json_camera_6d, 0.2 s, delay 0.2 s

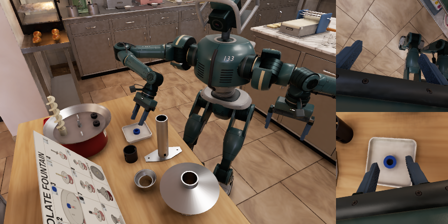R -144 37 987, -41 90 18, -66 -42 62, 52. L 428 68 776, 2 81 58, -83 -31 47, 110. Base. Camera 668, -2 -81 -58
{"right": {"position": [-0.144, 0.037, 0.987], "rotation": [-0.630, -0.135, -0.765, -0.661, -0.424, 0.619], "gripper": 0.052}, "left": {"position": [0.428, 0.068, 0.776], "rotation": [-0.563, 0.489, -0.666, -0.826, -0.312, 0.468], "gripper": 0.110}, "base": [0.000, 0.000, 0.000]}

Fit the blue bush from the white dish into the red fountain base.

{"right": {"position": [-0.124, 0.044, 0.987], "rotation": [-0.626, -0.133, -0.769, -0.666, -0.422, 0.615], "gripper": 0.052}, "left": {"position": [0.428, 0.067, 0.776], "rotation": [-0.563, 0.489, -0.667, -0.827, -0.313, 0.468], "gripper": 0.110}, "base": [0.000, 0.000, 0.000]}
